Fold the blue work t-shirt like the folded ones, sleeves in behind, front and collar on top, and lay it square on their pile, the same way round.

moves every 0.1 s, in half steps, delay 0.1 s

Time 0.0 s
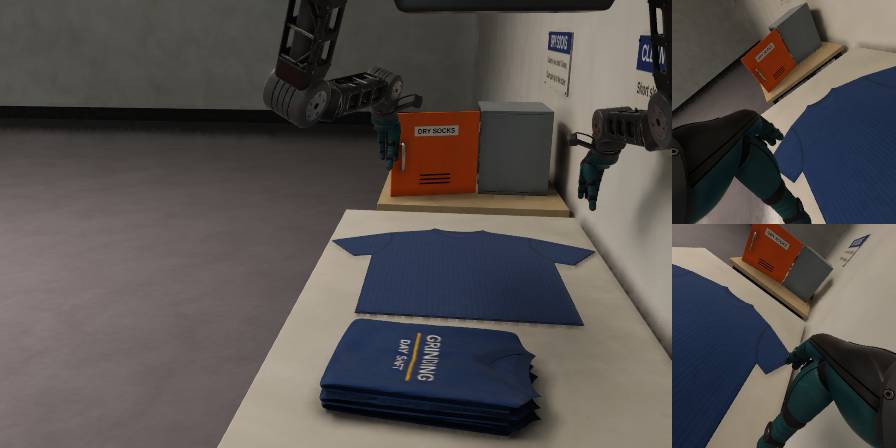C515 R650595649499600500516500599096t515488623i521606624m504606625r487607622e645531536 L535577677500600499484499401096t515512623i521394624m504394625r487393622e482526577

hold
L499500487499504501500
L493500467497508503500
L487502448496514501500
L483502438494518503500
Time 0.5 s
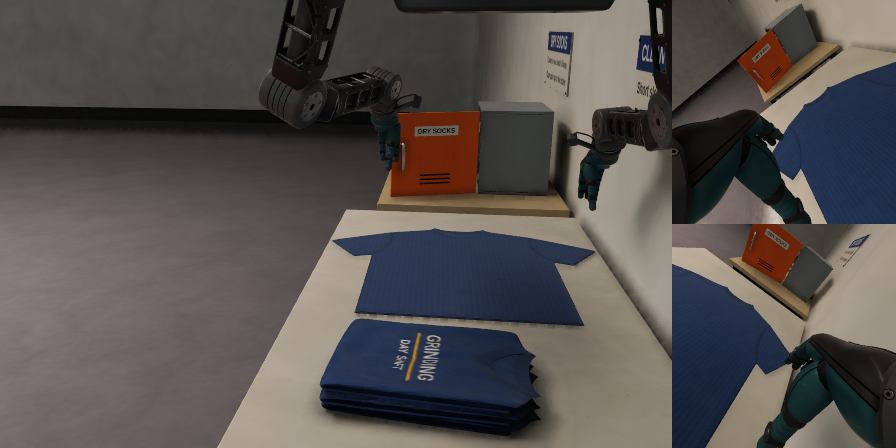C515 R650595649499600500516500599096t515488623i521606624m504606625r487607622e645531536 L534577673499600498481498402096t515512623i521394624m504394625r487393622e480526575

L482500428493520504500
L483500421493522504500
L480502415493522504500
L479502411491524506500
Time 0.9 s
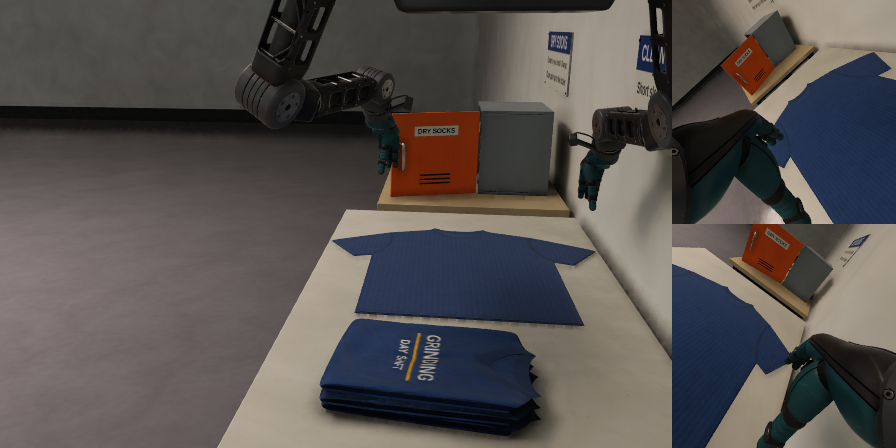C515 R650595649499600500516500599096t515488623i521606624m504606625r487607622e645531536 L531577658496600495467493406096t515512623i521394624m504394625r487393622e470525567

L478500407491526506500
L479500402491528506500
L476502400491528506500
L476502400491528506500
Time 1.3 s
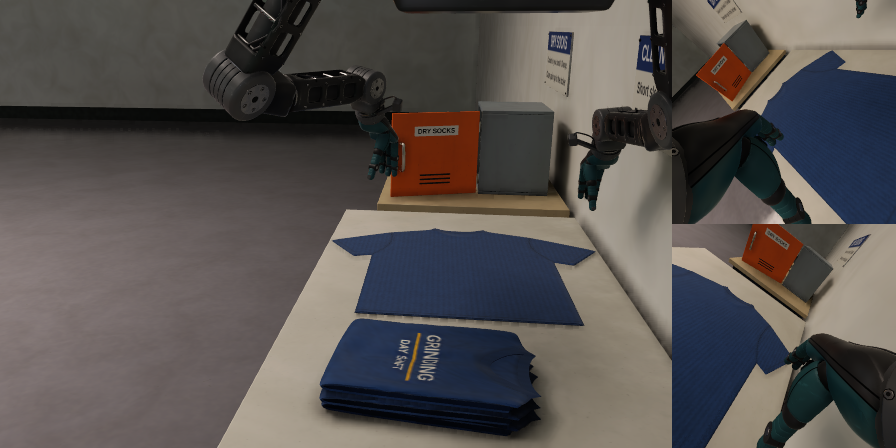C515 R650595649499600500516500599096t515488623i521606624m504606625r487607622e645531536 L526577638490599491450487414096t515512623i521394624m504394625r487393622e458520558

L476502400491526506500
L478502401490526504500
L478502401489526506500
L478500404491526506500
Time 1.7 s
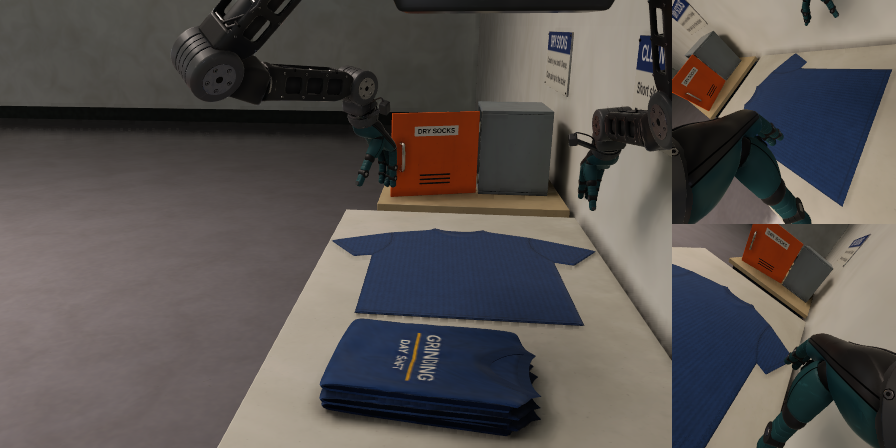C515 R650595649499600500516500599096t515488623i521606624m504606625r487607622e645531536 L521578618485598487436480426096t515512623i521394624m504394625r487393622e446511550

L479500408491526506500
L480502412491524506500
L482502419493522504500
L485500425493520504500
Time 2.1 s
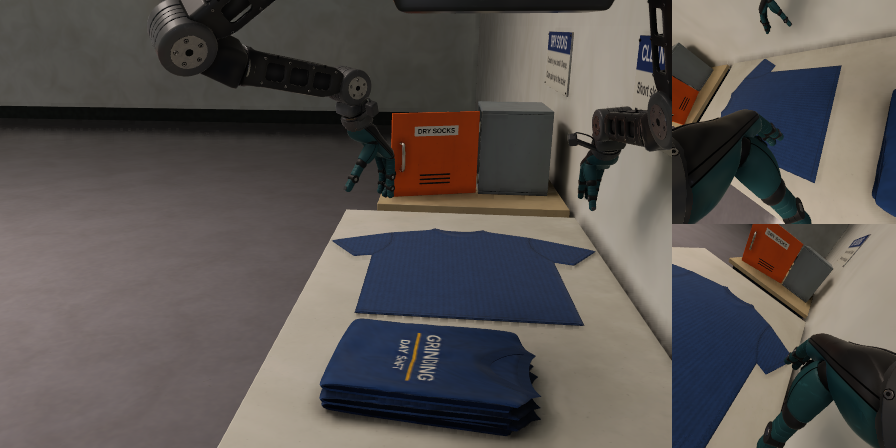C515 R650595649499600500516500599096t515488623i521606624m504606625r487607622e645531536 L517578599478596485425474440096t515512623i521394624m504394625r487393622e436500546

L485500433493518504500
L486500443494516503500
L492502460496510501500
L496500482
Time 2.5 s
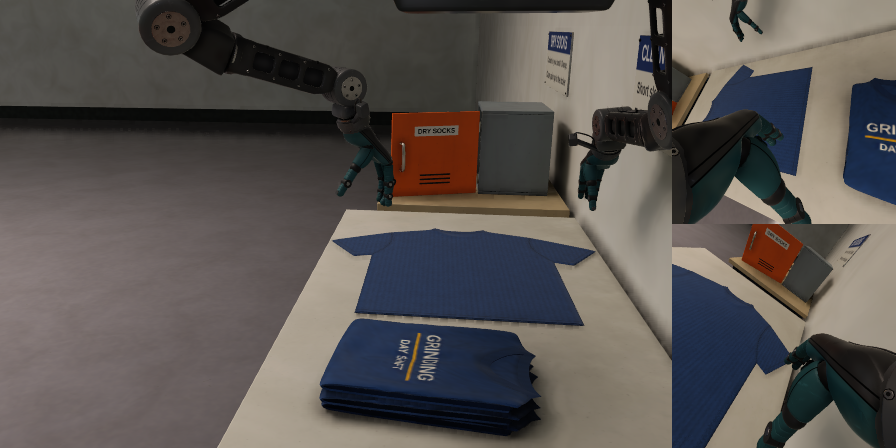C515 R650595649499600500516500599096t515488623i521606624m504606625r487607622e645531536 L514578586474595485418470451096t515512623i521394624m504394625r487393622e431492545

hold
hold
hold
B500500502
B500500507
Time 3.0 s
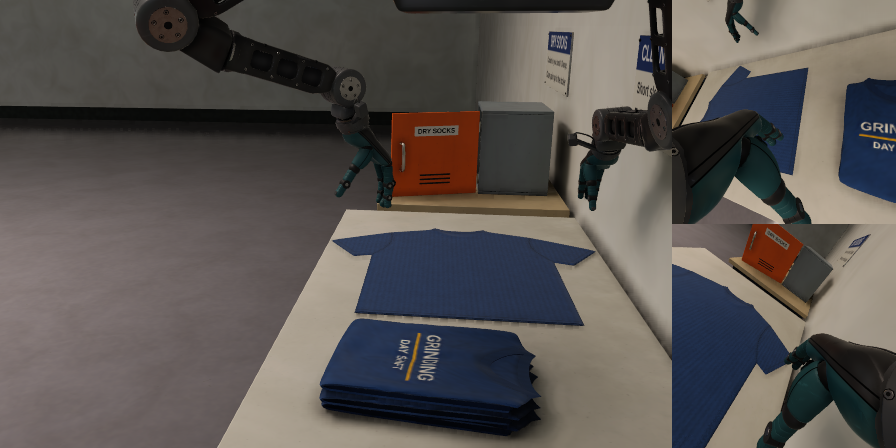C515 R650595649499600500516500599096t515488623i521606624m504606625r487607622e645531536 L513578585474595484418469451096t515512623i521394624m504394625r487393622e430490545

B500500514
B500500521
B500500528
B500500536
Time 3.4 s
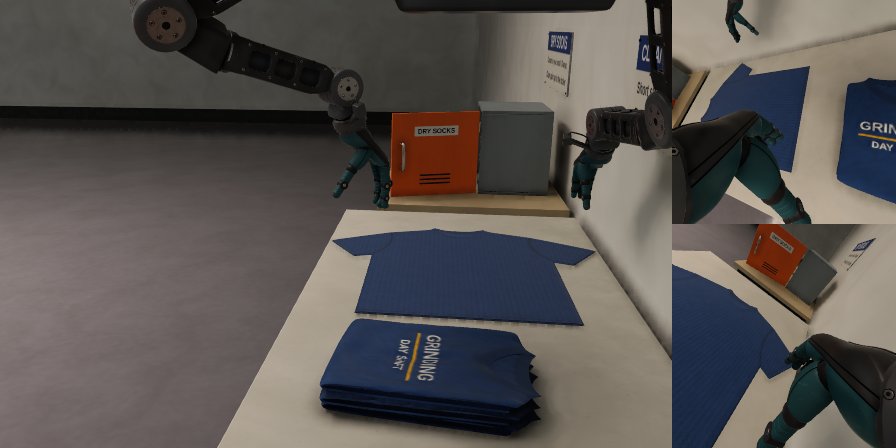C515 R646595652499600500513500599096t515488623i521606624m504606625r487607622e645531539 L512578583474595483420469448096t515512623i521394624m504394625r487393622e430490540

B500500543
B500500549
B500500554
B500500560
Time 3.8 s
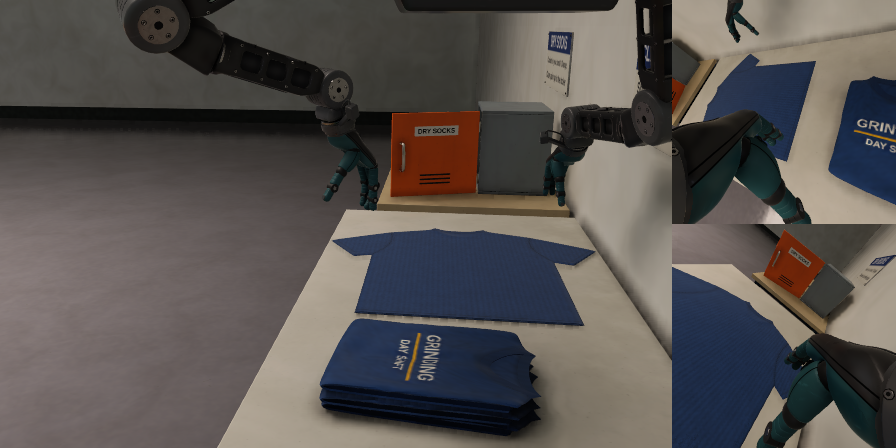C515 R631595661499600500501500600096t515488623i521606624m504606625r487607622e643531548 L506578577477595480427469439096t515512623i521394624m504394625r487393622e429490525

B500500566
B500500571
B500500575
B500500579
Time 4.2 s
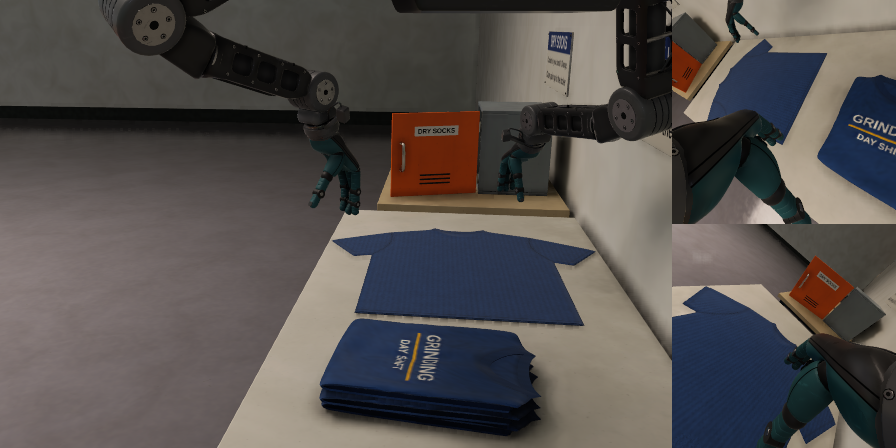C515 R606595671499600500483500599096t515488623i521606624m504606625r487607622e638531563 L498578566481595476439469427096t515512623i521394624m504394625r487393622e432490501

B500500582
B500500585
B500500587
B500500589
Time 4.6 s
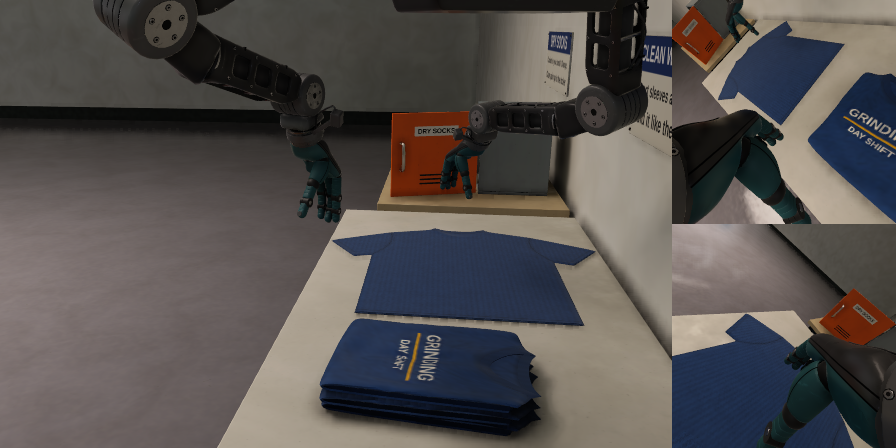C515 R572595677500600500461500592096t515488623i521606624m504606625r487607622e628531579 L491578550487595473457469415096t515512623i521394624m504394625r487393622e442490472

B500500590
B500500590
B500500590
B500500589
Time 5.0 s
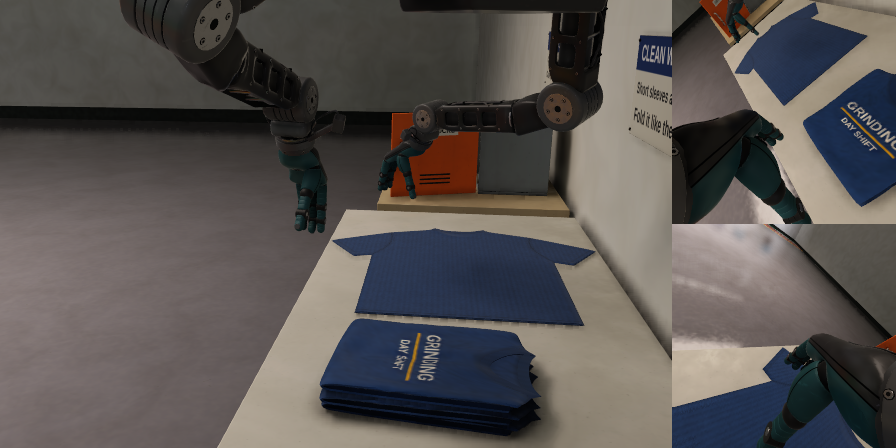C515 R534595675500600499439500579096t515488623i521606624m504606625r487607622e613531594 L488578531494595470480469407096t515512623i521394624m504394625r487393622e460490443

B500500588
B500500586
B500500583
B500500580
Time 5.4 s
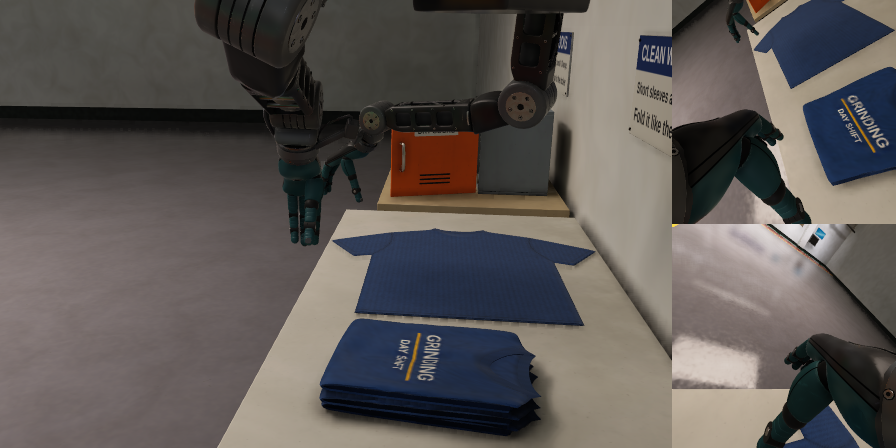C515 R498595663500600499421500562096t515488623i521606624m504606625r487607622e595531605 L489578513502595470504470405096t515512623i521394624m504394625r487393622e485490421

B500500576
B500500572
B500500568
B500500563
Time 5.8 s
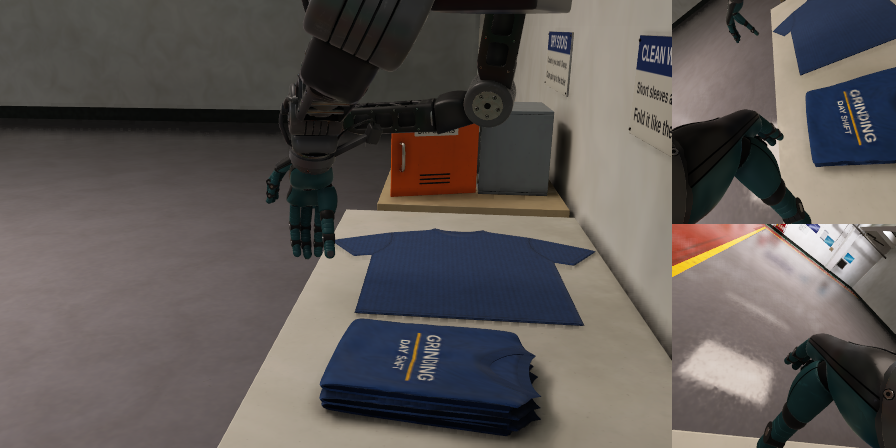C515 R470595646500600499410500543096t515488623i521606624m504606625r487607622e578531610 L495578497508595471524469408096t515512623i521394624m504394625r487393622e510490406

B500500557
B500500550
B500500544
B500500538
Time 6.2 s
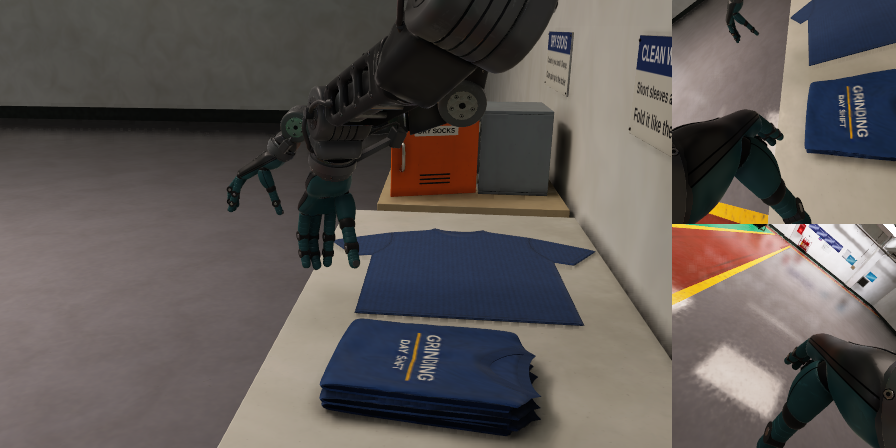C515 R452595629500600499404500527096t515488623i521606624m504606625r487607622e564531611 L501578486513595472539469413096t515512623i521394624m504394625r487393622e531490399

B500500532
B500500524
B500500517
B500500509
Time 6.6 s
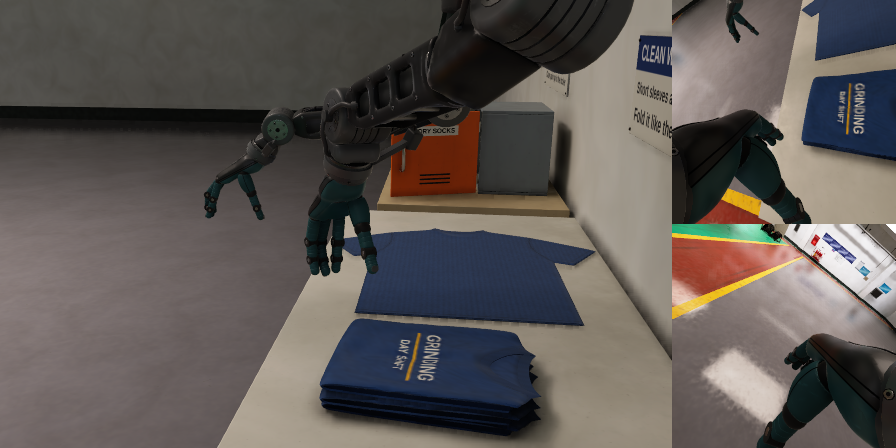C515 R443595618500600499402500518096t515488623i521606624m504606625r487607622e556531611 L505578481515595474547469417096t515512623i521394624m504394625r487393622e543490397

hold
L500500500500502500500
hold
hold
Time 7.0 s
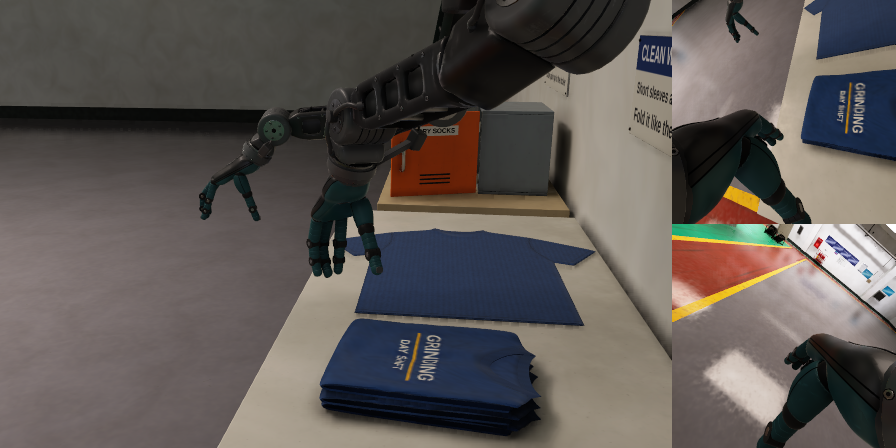C515 R442595617500600499401500517096t515488623i521606624m504606625r487607622e555531611 L506578480516595474548469418096t515512623i521394624m504394625r487393622e545490397

hold
B500497500
B500490500
B500481500
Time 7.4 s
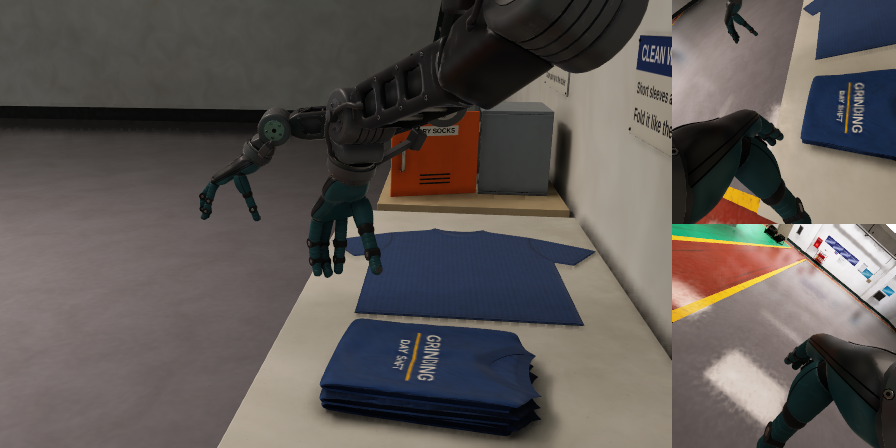C515 R442595617500600499401500517096t515488623i521606624m504606625r487607622e555531611 L506578480516595474548469418096t515512623i521394624m504394625r487393622e545490397

B500472500
B501465500
B501458500
B500451500
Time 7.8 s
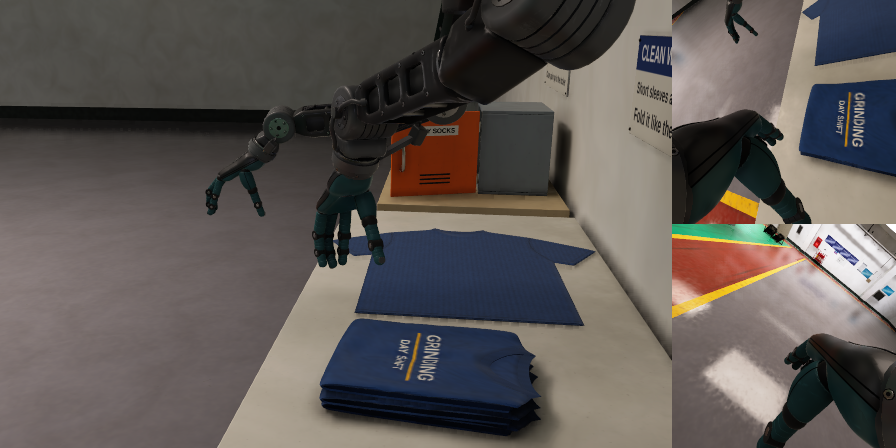C515 R444595629500600499401500517096t515488623i521606624m504606625r487607622e557531621 L508578492516595474548469418096t515512623i521394624m504394625r487393622e547490407

B500444500
B501439500
B501434500
B501431500
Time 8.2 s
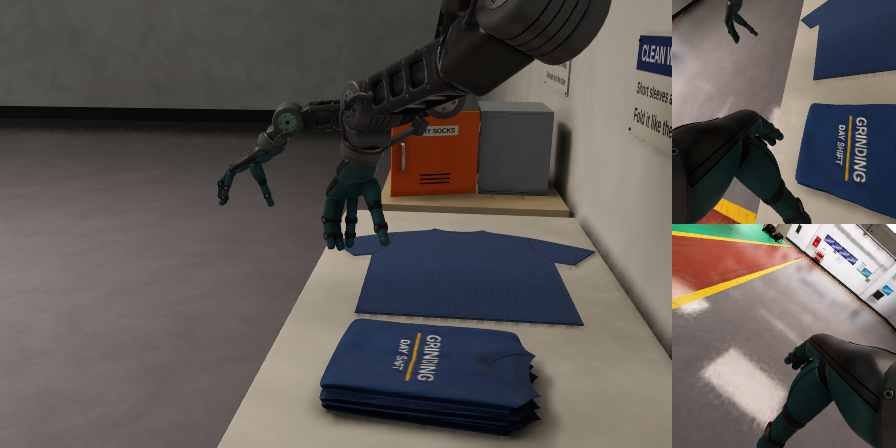C515 R447595652500600499401500517096t515488623i521606624m504606625r487607622e560531643 L511578515516595474548469418096t515512623i521394624m504394625r487393622e550490429

B501428500
B500426500
B500424500
B501424499
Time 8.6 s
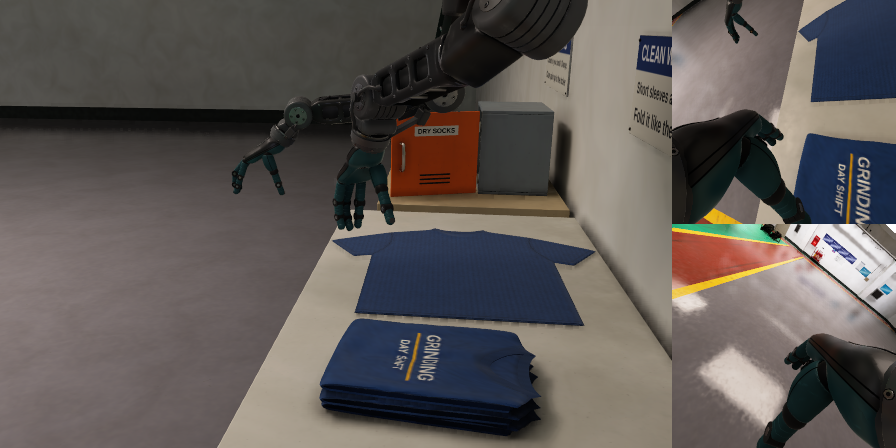C515 R452595681500600499401500517096t515488623i521606624m504606625r487607622e565531672 L516578544516595474548469418096t515512623i521394624m504394625r487393622e555490457

B501424499
B501426500
B501429500
B501433500
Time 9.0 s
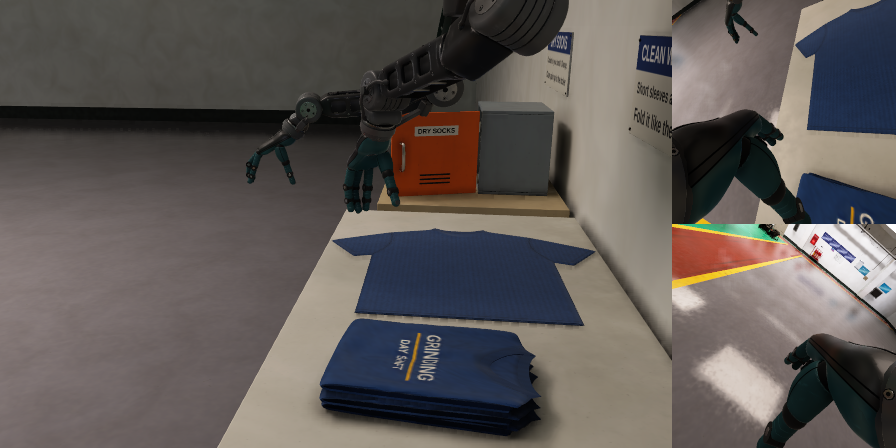C515 R457595712500600499401500517096t515488623i521606624m504606625r487607622e570531702 L521578575516595474548469418096t515512623i521394624m504394625r487393622e559490488

B501437500
B501441500
B500447500
B500454500
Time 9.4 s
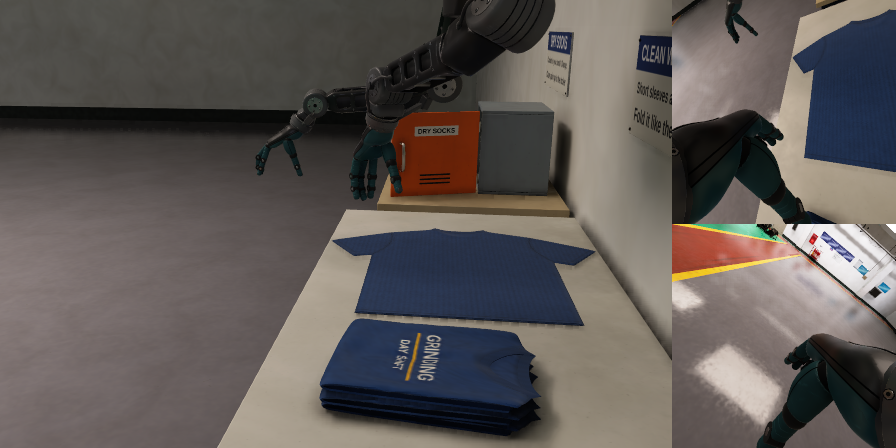C515 R461595737500600499401500517096t515488623i521606624m504606625r487607622e574531728 L525578600516595474548469418096t515512623i521394624m504394625r487393622e563490514

B501462500
B501469500
B500477500
B500485500
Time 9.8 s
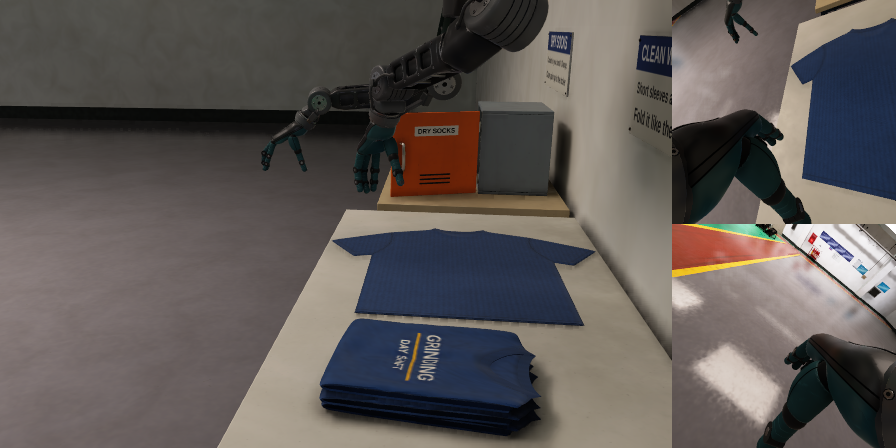C515 R463595752500600499401500517096t515488623i521606624m504606625r487607622e576531745 L527578615516595474548469418096t515512623i521394624m504394625r487393622e566490530

B500493500
hold
hold
hold
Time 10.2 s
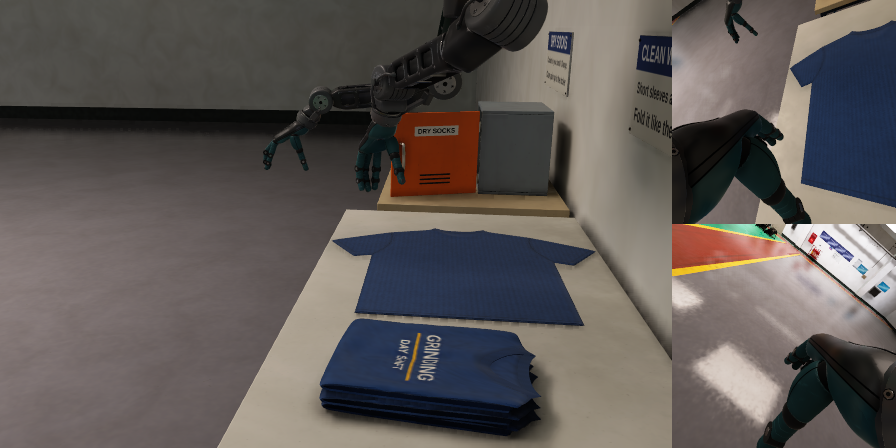C515 R464595754500600499401500517096t515488623i521606624m504606625r487607622e577531749 L528578617516595474548469418096t515512623i521394624m504394625r487393622e567490534

hold
hold
R510510496t500510501i500490501m500489500r500489500 L499514499501494501500t500490501i500510501m500511500r500511500
R521520493t500512501i500488501m500488500r500488500 L497528500503488503500t500489501i500512501m500512500r500512500
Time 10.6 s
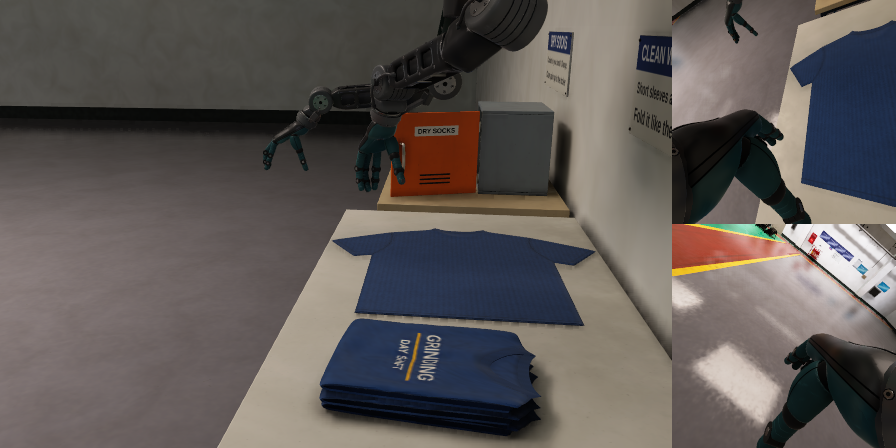C515 R464595754500600499401500517096t515488623i521605624m504606625r487606622e577531749 L527578617516595474548470418096t515512623i521395624m504394625r487394622e567490534

R533530490t500514501i500487500m500488500r500489500 L497540500504484504500t500486501i500513500m500512500r500512500
R534532489t500512500i500489500m500488500r500488500 L496544501503482506500t500488500i500511500m500512500r500512500
R538536487t500512500i500488500m500488500r500488500 L494550500504480507500t500488500i500512500m500512500r500512500
R542540486t500512500i500488500m500488500r500488500 L494556500504478507500t500488500i500512500m500512500r500512500
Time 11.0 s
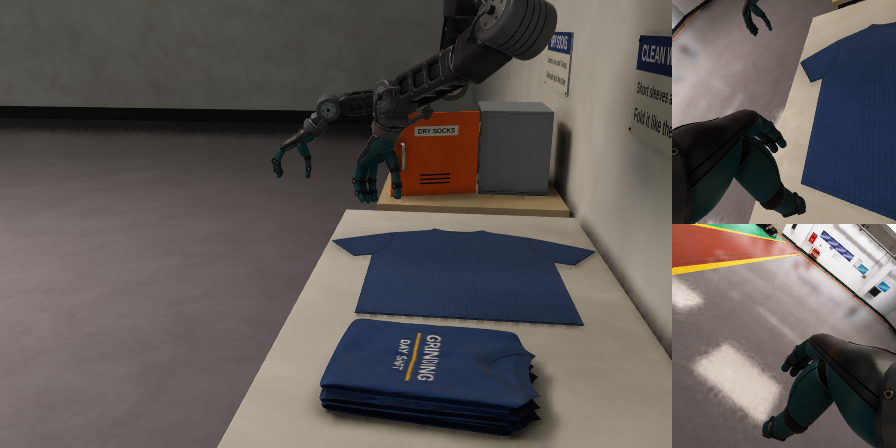C515 R470601752500600499401500517067t515506625i521587625m504589625r488589622e581532747 L526586618515596478558473423068t515494625i521413625m504412625r488411622e572494537

R547544485500498500500t500503500i500498500m500499500r500494500 L493560499506476509500t500497500i500502500m500501500r500506500
R547546485t501512499i500494500m500497500r500495500 L494562500506474509500t500487499i500506500m500503500r500505500
R550548485t500503500i500497500m500496500 L496564499506472509500t500497500i500503500m500504500
R551548483i500497500 L494566500506472509500t500500499i500501500m500501500
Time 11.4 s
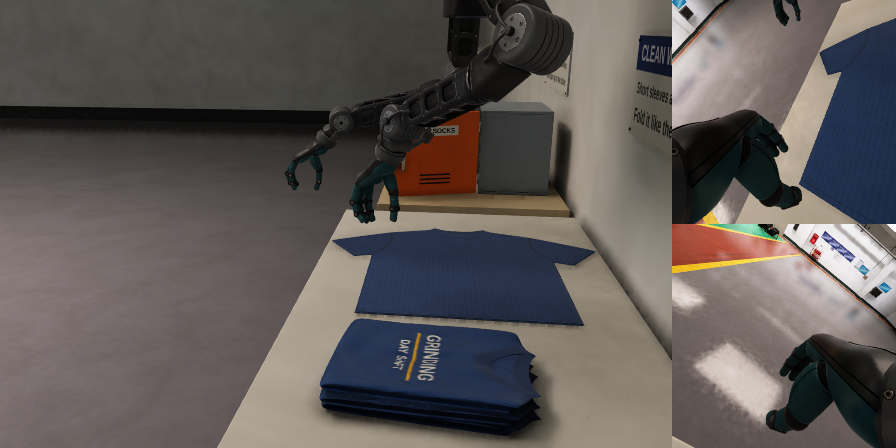C515 R479610749500600499401500516048t516517624i521579625m504582625r488579622e588532745 L525598618514598484572479434048t515483624i521421625m504418625r488421622e581501543

R554550483t500508499i500494499m500496499 L492568500506472509500t501490498i500507499m500505499
R554550483t500499500i500501500m500499500e530496504 L494570500506472509500t500501500i500501500m500502500
R552550485i500502500e527496507 L493568499504472510500i500499500
R552550485 L492566500504472510500
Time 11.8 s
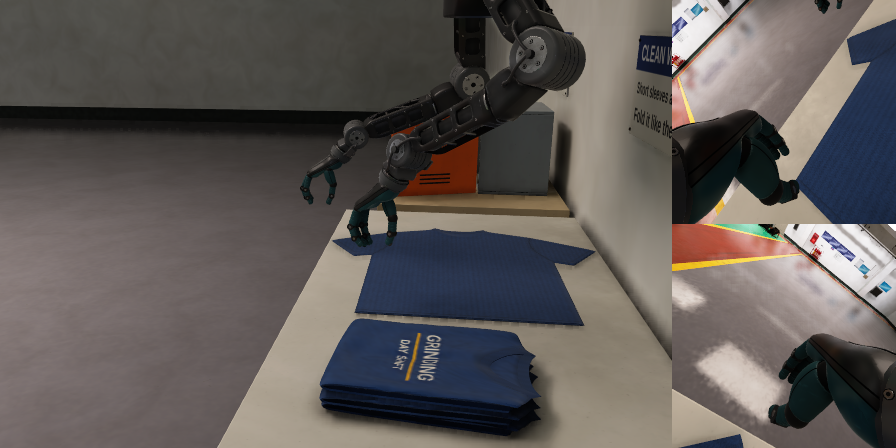C515 R490620746500600499401500516042t515520624i521576625m504577625r488578622e595532743 L524613618511599490585486449041t515480624i521425625m504423625r488422622e591509555

R550548482500498500500 L493566499506472509500
R550546482 L493564499506474509500
R545542486 L494560500506476509500
R545542486 L494556500503476508500
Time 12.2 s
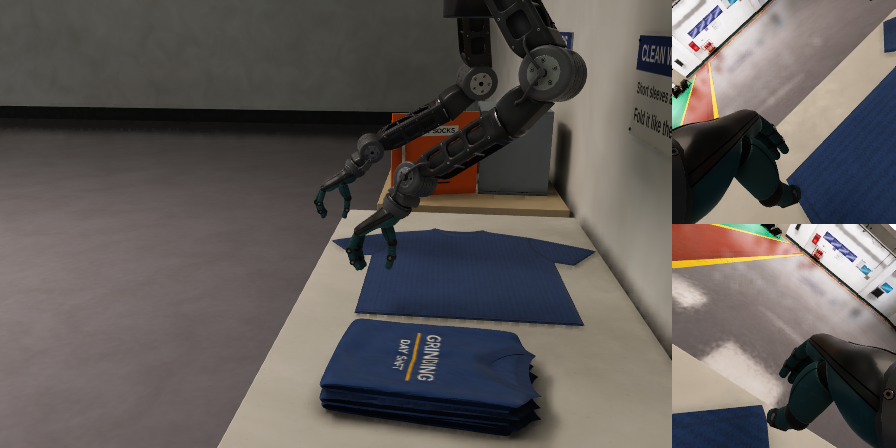C515 R500630743500600500401500515046t515517624i521578625m504578625r488578622e599532742 L522626618506600496594493465046t515484624i521423625m504423625r488422622e599517570

R540538486 L496552499503478506500
R537536489 L496548501503480506500
R533532490 L493542499503482506500
R525526492 L497536500503486506500
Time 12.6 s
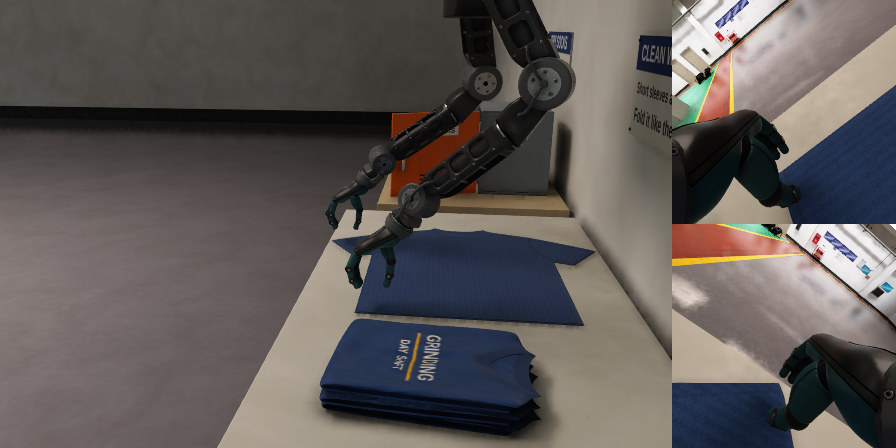C515 R508638740500600500401500515046t515517624i521578625m504578625r488578622e602532738 L521636618502600499598498480046t515484624i521423625m504423625r488422622e602522587

R514514494 L500522500501492504500
hold
R500500500
hold
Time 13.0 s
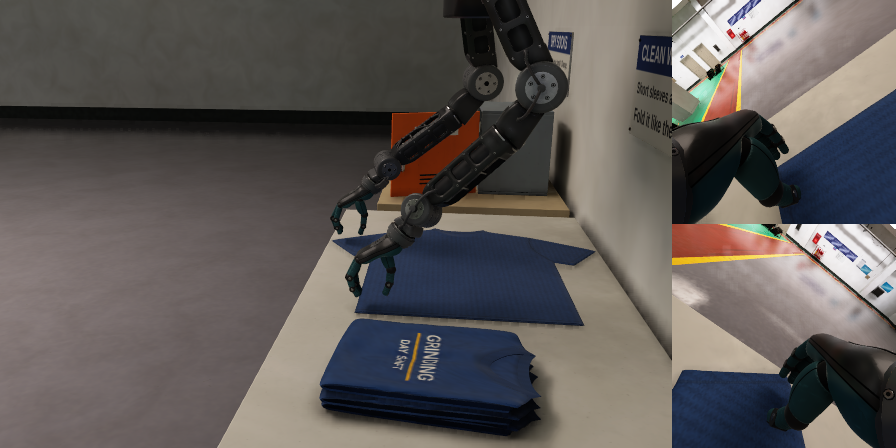C515 R511640739500600500401500515046t515517624i521578625m504578625r488578622e602532736 L521640618500600500599500485046t515484624i521423625m504423625r488422622e601524596

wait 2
R499510501 L499510499
R497522500501498501500 L497522500
R497528500 L496528499
R499526499 L497526500499498499500
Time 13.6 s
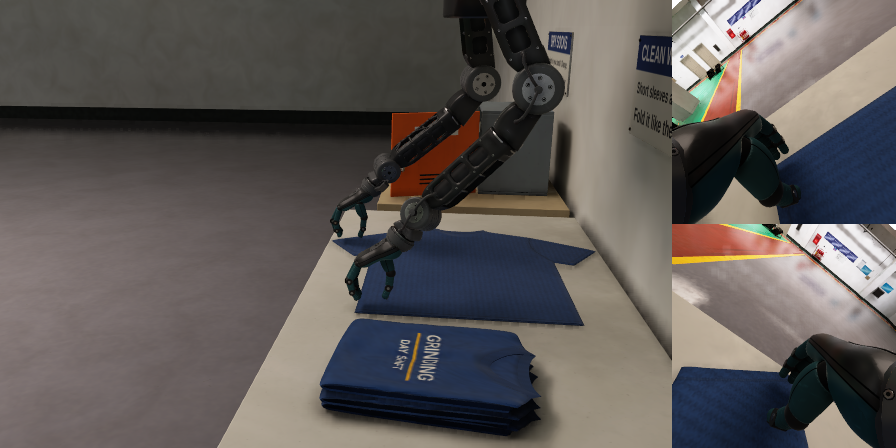C515 R511643739499600500401499515046t515517624i521578625m504578625r488578622e601532735 L521643618500600500599500485046t515484624i521423625m504423625r488422622e600525597

R499516499501500499500 L500518500
L499506501501500499500
R500502500
hold
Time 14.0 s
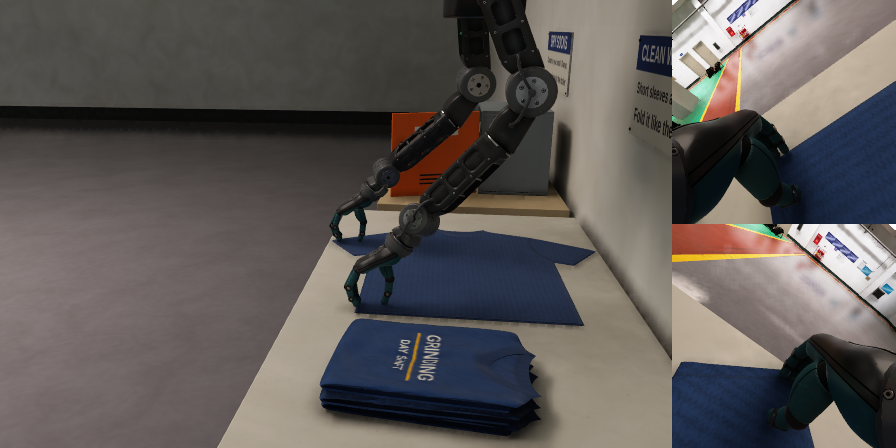C515 R510646739500600501401500515046t515517624i521578625m504578625r488578622e597533734 L521646618501600500599499485046t515484624i521423625m504423625r488422622e597526599

hold
hold
R500502500 L500502500
R500504500 L500506500
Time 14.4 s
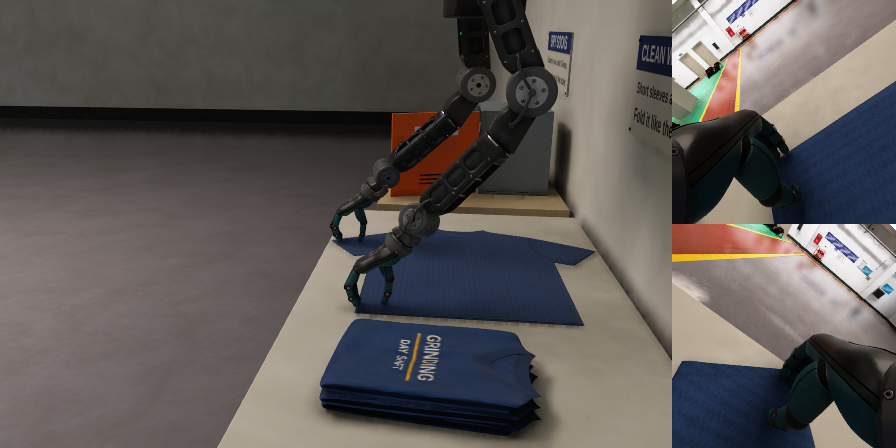C515 R511646739500600501401500515046t515517624i521578625m504578625r488578622e597533734 L521646618501600500599499485046t515484624i521423625m504423625r488422622e597526598

R500506500 L500506500
R499506499 L500506500
R500506500 L500506500
L500506500
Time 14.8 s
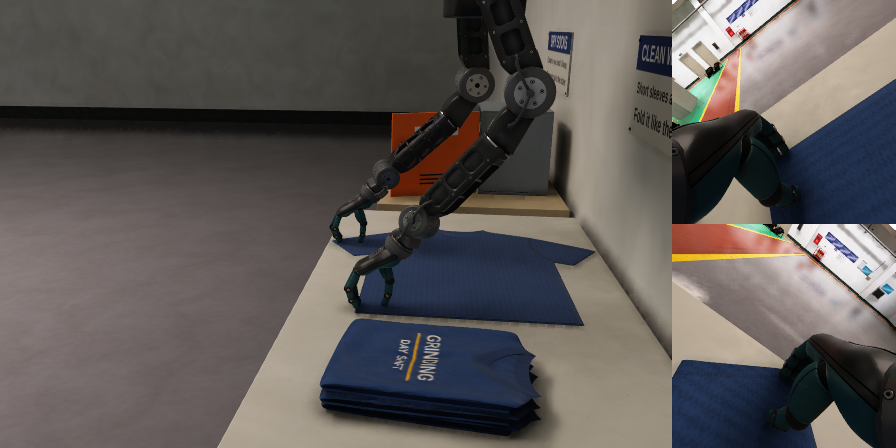C515 R510647739500600501401500515047t515516624i521578625m504577625r488578622e596533734 L521647618501600500599499485046t515484624i521423625m504423625r488422622e597527599

Rt500501500 L500506500
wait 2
Lm500499500
Rm500501500 Lt501499500
Rt500502500
L501504499
hold
Rr500496500 Lr500504500
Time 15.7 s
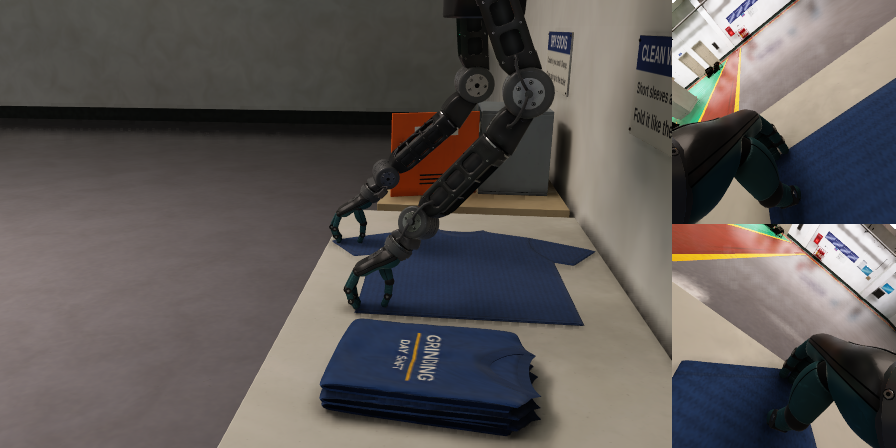C515 R510647739500600501401500515047t515515624i521577625m504577625r488578622e596533734 L521647618501600500599499485047t515484624i521423625m504423625r488422622e596527599

Rt501511499i500495500m500498500r500494500 Lt501490500i500505500m500502500r500506500
Rt501520497i500490499m500495499 Lt502480497i500511499m500505499
Rt502526494i500485498m500492499r500496500 Lt502472493i500515497m500508498r500503500
Ri500488498m500492499r500496500 Lt502478494i500513497m500509498r500505500
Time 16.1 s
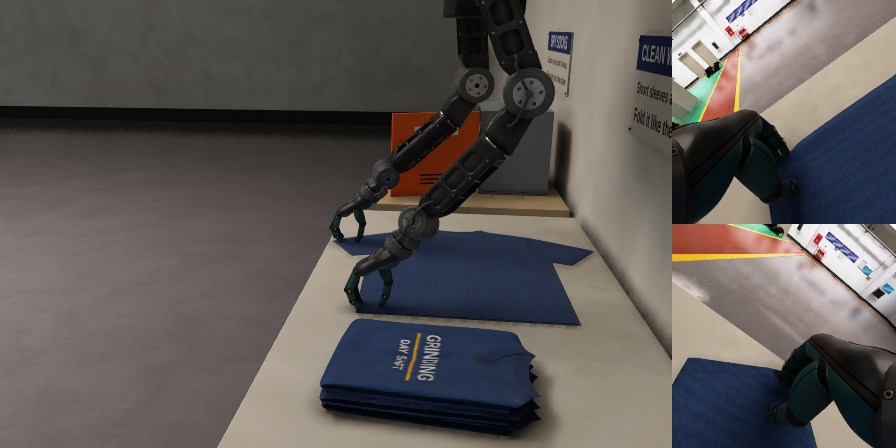C515 R510647739500600501401500514029t516528623i521570625m504574625r488573622e596533734 L521648618501600500599499485029t516472623i521430625m504426624r488427622e596527599

Rt500508498m500493499r500494500 Lt500493499i500507499m500506500r500507500
Rt499497502i500499500m500496500r500493500 Lt499504503i500501501r500507500
R501504499t499493503i500501501r500494500 L501502499t499507503i500499501m500502501r500506500
R501506499t499493503i500502501m500499501r500496500 L501504499t499507502i500498501r500504500
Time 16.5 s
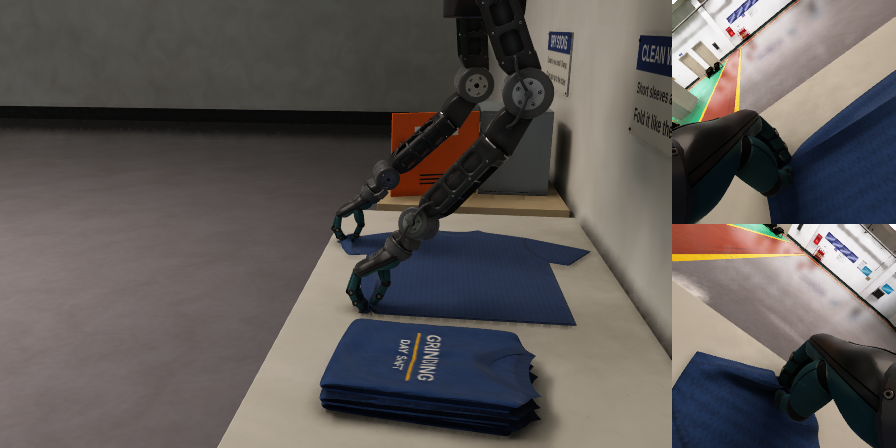C515 R510647739500600501401500514010t516539621i521562623m504566624r488566622e596533734 L521648618501600500599499485010t516461621i521439624m504434624r488435622e596527600

Rt500494502r500497500 L501506499t499506502m500501501r500503500
Rt500495502i500503502 Lt499506502i500498501r500502500
Rt500495502i500503502m500501501r500498500 Lt499506502i500497501
Rt500495502i500503501 Lt499506502r500501500
Rt500494501i500505501m500502501r500502500 Lt499507502i500496501m500498501r500498500
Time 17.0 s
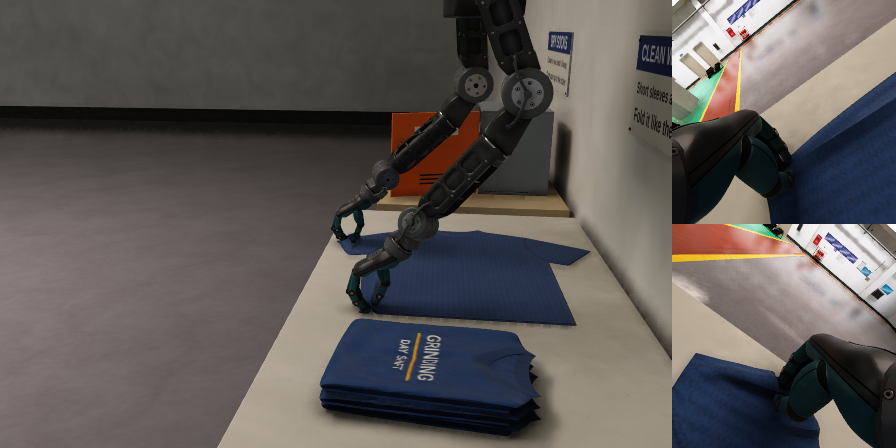C515 R510647739499600501401499514014t515534623i521561624m504565624r488561622e596533733 L520648618500600501599500485013t516465622i521438624m504436624r488439622e596527600

R506506500t500491501i500507501m500504501r500507500 L507504499t499510502i500494501m500495501r500493500
Rt500490502i500508501m500506501r500509500 Lt499511502i500492501m500494501r500491500
Rt500491502i501507501r500507500 Lt499511502i500493501m500494501r500493500
R506506500t500492502i501506501m500504501 Lt500510502i500495501m500495501r500496500
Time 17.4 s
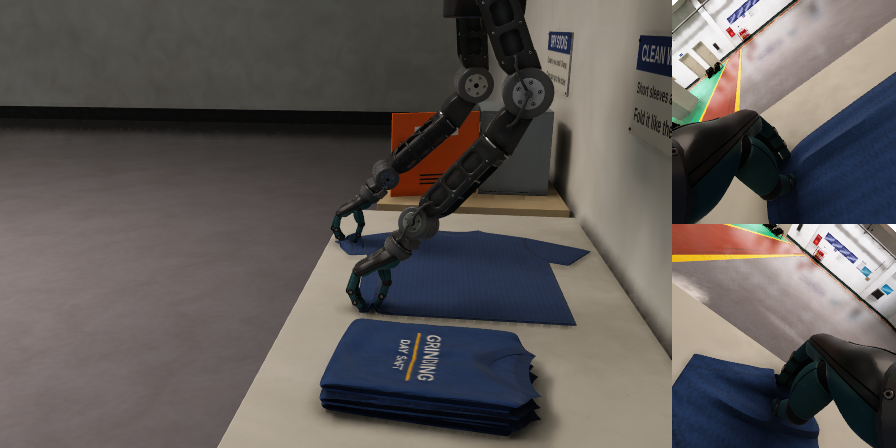C515 R510647739499600501401499514024t515529624i521567625m504568625r488569622e596533734 L520648618500600500599500485024t515471623i521432625m504432625r488432622e596527600

Rt500492501i501505501m500503501 Lt500509502i500496501
R508506500t500492500m500502500 L506506497t500509501
Rt500499500i500501500m500501500r500496500 Lt500503500i500499500r500503500
R507506499t500507499i499497499m500498499r500494500 L506506497t501495499i500503499m500502499r500506500
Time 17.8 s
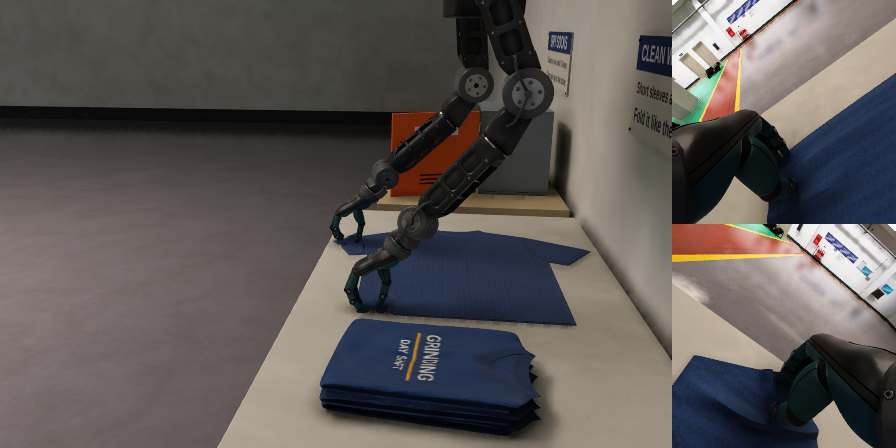C515 R510647739500600501401500515033t515523624i521571626m504571625r488571622e596533734 L520647618500600500599500485033t515476624i521428626m504428625r488429622e596527600

Rt501516497i499492498m500495499 Lt501487498i500507499m500504499
Rt502523494i499487497m500493498 L504504499t502480495i500511497m500506498
Rt503524492i500487497m500493498 Lt503475491i500514496m500507498
Ri500490498m500494499r500499500 Lt502481493i500512497m500507499r500501500
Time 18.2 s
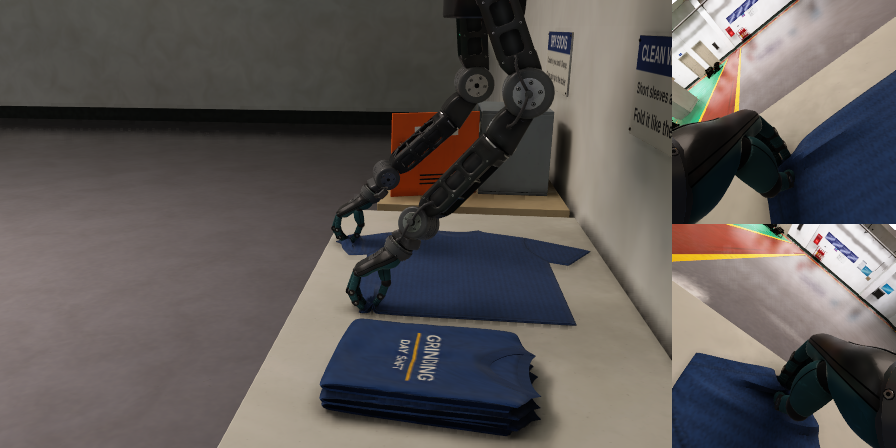C515 R510647739500600501401500514006t516542620i520561623m504565624r488565622e596533734 L521648618501600500599499485010t516461621i521437623m504433624r488435622e596527599

Rt500506498i500495499r500497500 L500502500t501492497i500506499m500504500r500502500
R500504500t500501501i500497500m500499501r500496500 L500504500t500497499i499504499r500503500
R500506500t499498501i500499500r500496500 Lt499500501i499503500r500504500
Rt499496502i500500501 L501504499t499503502i500500501m500500501
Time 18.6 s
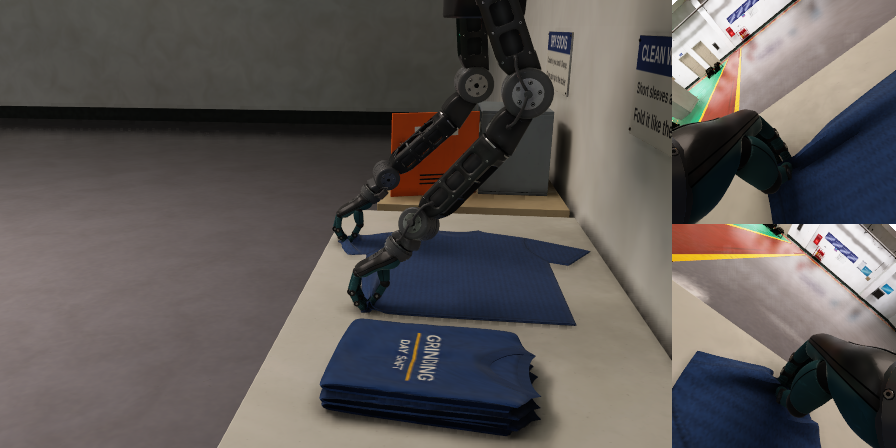C515 R510647739500600501401500514001t516544620i521559623m504561623r488562622e596533734 L521648618500600500599500485001t517455619i521440623m504438623r488437622e596527600

Rt499496502m500501501r500498500 Lt499505502i500499501m500499501
Rt499495502i500502501r500500499 Lt499504502r500502500
Rt499492503i500505502m500503502r500501500 Lt500502501i500499501m500499501
Rt500497501i500503501m500502501r500499500 L503506497t500496499i500502500m500501500
Rt500502500i500501501m500500501 Lt501493498i500503499m500502500
R506506500i500499500r500498500 Lt501494498r500501500
